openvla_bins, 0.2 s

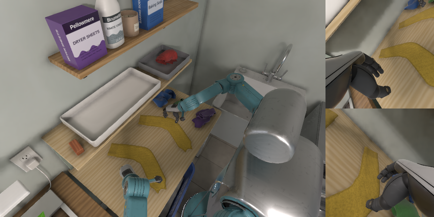R 51 63 1102, -2 66 75, -82 -44 36, 61, tips 15 9 125, 21 84 125, 4 85 125. L -136 308 755, -3 67 74, 58 62 -53, 37, tips 15 -21 124, 21 -73 125, 4 -73 125. Base. Camera 1787, 3 -66 -75

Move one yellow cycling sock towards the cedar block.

125 136 139 128 128 128 163 128 128 128 128 128 128 128 128 128 128 128 128 128 128 128 100 128 128 128 128 128 128 128 128 128 128 128 128
